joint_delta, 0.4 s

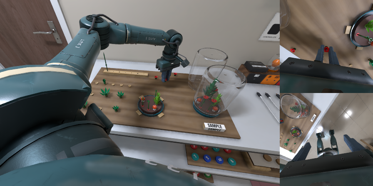R joints 154 13 -126 72 -28 100 -136, 408 -85 1273, 0 0 -100, 0 -100 0, 110. L joints 99 50 -109 78 -82 78 -79, 538 341 901, 1 0 -100, -96 27 -1, 16. Torso joints 364. Base. Head 47 44. Camera 85 60 1296, 49 52 -70, 73 -69 0

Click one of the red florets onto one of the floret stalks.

R500499500499500501500500 L575627494735483547609496 B500500500
